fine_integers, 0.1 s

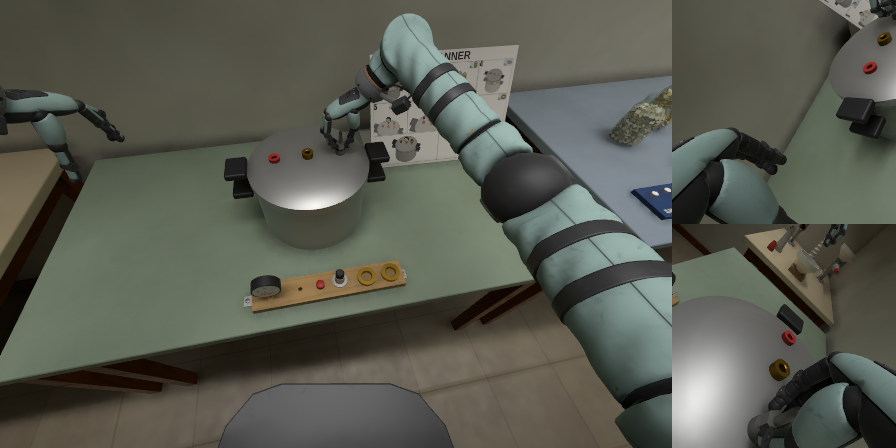R 627 -9 215, 0 1 -100, 4 100 1, 14, tips 13 26 105, 18 53 105, 4 52 105. L 477 362 311, 0 0 -100, -99 17 0, 79, tips 13 6 105, 18 -85 106, 3 -85 105. Base. Head 0 45. Camera 162 2 576, 57 0 -82, 0 -100 0
62727,-891,21534,-574,-31378,-145,1429,1301,2555,10505,1793,5290,10531,354,5199,10521,47713,36187,31139,-20232,24014,-31,7856,1302,643,10451,1766,-8477,10568,338,-8470,10539,0,0,0,-20,7850

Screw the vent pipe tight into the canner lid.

62783,-900,21567,-2760,-31260,6,0,1401,4355,9905,1693,4289,10231,354,4799,10321,47718,36153,31148,-20227,24015,-32,7909,1245,729,10443,1758,-8514,10549,347,-8437,10527,9,3,1,-25,7855
